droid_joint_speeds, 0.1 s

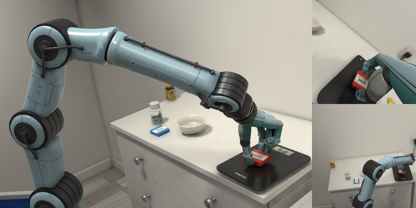R joints 5 2 18 97 42 48 -80, 850 62 50, 0 0 -100, 64 77 0, 51, tips 18 21 148, 28 90 149, 7 90 149, -12 51 67, -26 50 61. Camera 776 -817 552, -20 92 -34, 98 15 -16

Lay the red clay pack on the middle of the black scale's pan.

[0.02, 0.00, 0.02, 0.01, 0.02, -0.01, -0.05, 0.69, 0.000, 0.000, 0.000, 0.000, 0.000, 0.000, 0.000, 0.000, 0.000, 0.000, 0.000, 0.000, 0.000, 0.000, 0.000]
